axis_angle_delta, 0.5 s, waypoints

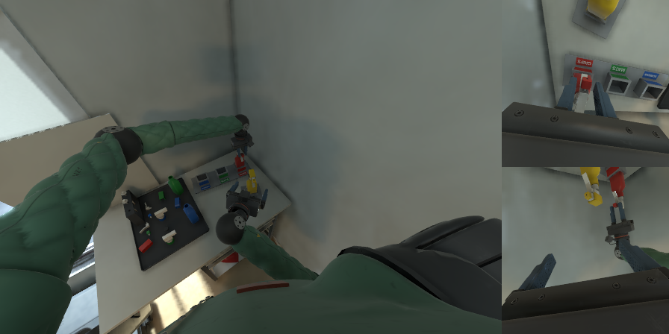R 492 -132 348, 77 -52 -36, 56 83 0, 110. L 829 -180 211, -1 0 -100, -12 99 0, 30. Base. Camera 138 -25 901, 63 -19 -75, -29 -96 0

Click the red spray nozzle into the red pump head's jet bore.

right position: -0.1 0.0 0.1; rotation: -0.93 -0.37 0.00 0.1
left position: 1.6 0.1 0.0; rotation: 0.02 -1.00 0.03 0.6; gripper: 9.1
base: 0.0 0.0 0.0
